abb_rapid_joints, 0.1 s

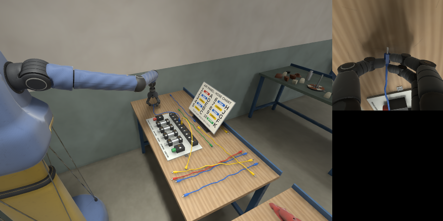R joints 23 69 -26 55 -78 -15 167, 558 -945 885, -1 0 -100, -26 -97 0, 5, tips 0 -16 158, 15 13 160, -15 10 160. Torso joints 924. Base. Camera -902 -632 1847, 79 -24 -57, -31 -95 -2
MoveAbsJ [23.1,69.3,-26.1,55.3,-77.8,-15.3,167.5], vmax, fine, tool0;
g_MoveTo 5.2;
Set_thumb [0.0,-16.3,158.4];
Set_index [15.2,12.7,159.8];
Set_middle [-15.2,10.2,160.0];
Set_torso [924.2];
Set_base [0.0,0.0,0.0];

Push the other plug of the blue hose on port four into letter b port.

MoveAbsJ [21.6,73.6,-27.5,62.6,-78.6,-11.8,165.4], vmax, fine, tool0;
g_MoveTo 0.0;
Set_thumb [0.0,-9.3,154.4];
Set_index [15.2,6.7,156.7];
Set_middle [-15.2,4.3,156.8];
